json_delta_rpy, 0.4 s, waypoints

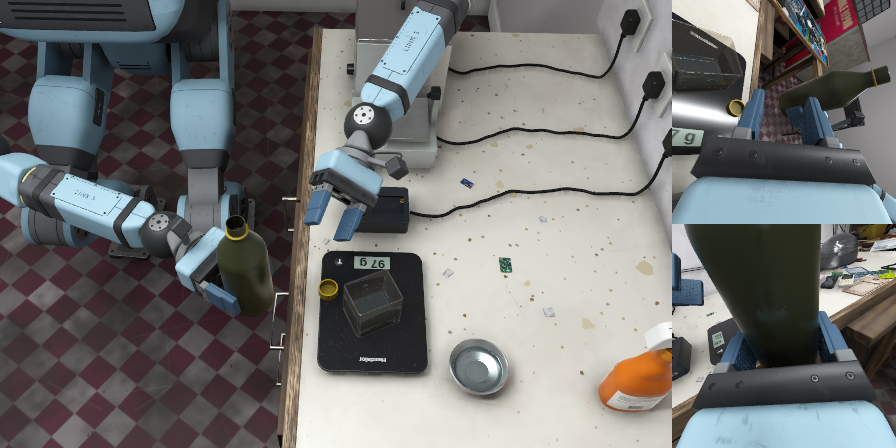R 588 348 811, 54 84 6, 84 -54 0, 70. L 517 469 870, 89 -32 -31, -7 -79 61, 46. Camera 1095 494 1670, -59 -1 -81, -3 100 0

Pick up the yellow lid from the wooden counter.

{"right": {"position": {"x": -0.1, "y": 0.1, "z": 0.5}, "grip": 0.68}, "left": {"position": {"x": -0.1, "y": -3.1, "z": -28.2}, "rotation": {"roll": 12.2, "pitch": -0.2, "yaw": 9.9}}}
